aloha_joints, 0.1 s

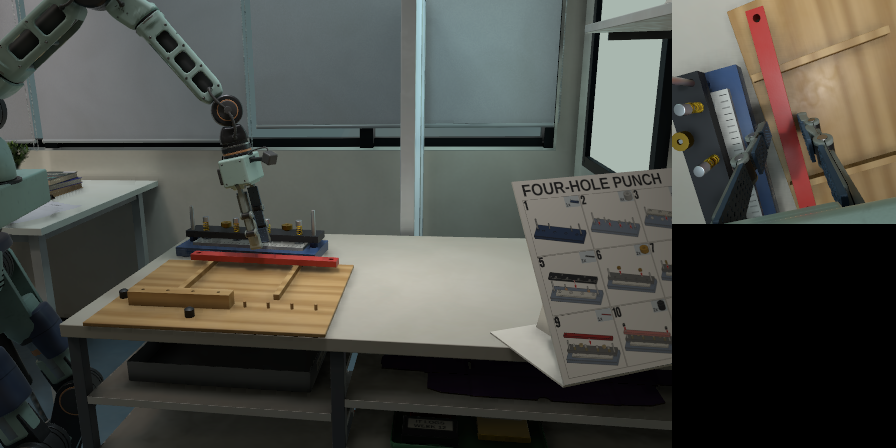R joints -2 43 0 98 -9 28 27, 600 -1 79, 19 -6 -98, -30 -95 0, 41. Torso joints 391. Base. Camera 684 -1317 439, 6 97 -25, 100 -7 -2
[-0.027, 0.752, 0.008, 1.718, -0.162, 0.483, 0.471, 0.30, 0.391, 0.000, 0.000, 0.000]

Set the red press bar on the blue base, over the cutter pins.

[-0.027, 0.772, 0.006, 1.709, -0.163, 0.472, 0.470, 0.30, 0.391, 0.000, 0.000, 0.000]
